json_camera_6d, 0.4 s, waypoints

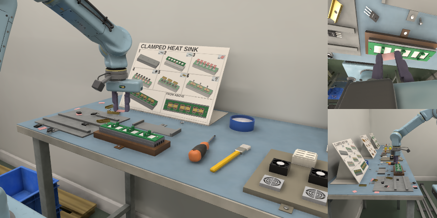R -144 -6 880, -1 96 29, 98 7 -19, 25. Base. Camera 335, 2 -96 -28
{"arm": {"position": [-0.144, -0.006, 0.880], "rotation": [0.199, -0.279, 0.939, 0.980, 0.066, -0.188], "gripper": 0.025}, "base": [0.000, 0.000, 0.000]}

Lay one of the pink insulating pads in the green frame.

{"arm": {"position": [-0.162, -0.004, 0.870], "rotation": [-0.495, -0.258, 0.830, 0.869, -0.131, 0.477], "gripper": 0.021}, "base": [0.000, 0.000, 0.000]}
